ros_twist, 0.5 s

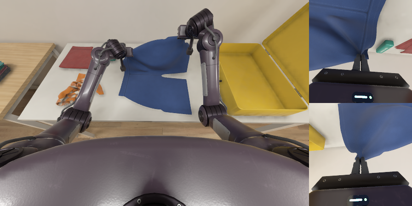R 711 -167 264, 75 0 -66, 0 100 0, 4. L 717 178 157, 75 -1 -66, 1 100 -1, 3. Base. Head 0 62. Camera 121 0 602, 47 0 -89, 0 -100 0

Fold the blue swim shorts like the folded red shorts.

right_twist: {linear: {x: -0.089, y: 0.001, z: 0.003}, angular: {x: 0.00, y: -0.02, z: -0.01}}
right_gripper: {position: 0.000}
left_twist: {linear: {x: -0.070, y: -0.003, z: 0.007}, angular: {x: 0.02, y: -0.03, z: 0.00}}
left_gripper: {position: 0.001}
cmd_vel: {linear: {x: 0.000, y: 0.000}, angular: {z: 0.000}}
head: {pan: 0.00, tilt: 0.00}
